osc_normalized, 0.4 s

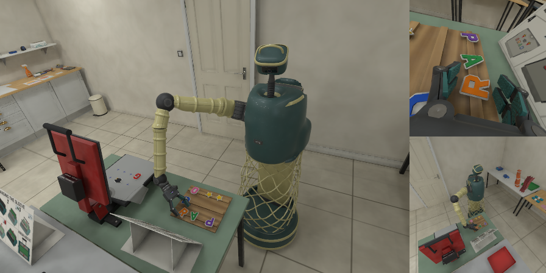R 730 -227 45, 8 80 -60, 99 -10 1, 78. Base. Camera 1267 528 1149, -61 -57 -55, -62 78 -11

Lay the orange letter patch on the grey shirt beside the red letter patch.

[0.001, 0.002, -0.002, 0.003, 0.001, -0.012, 0.01, 0.000, 0.000, 0.000]
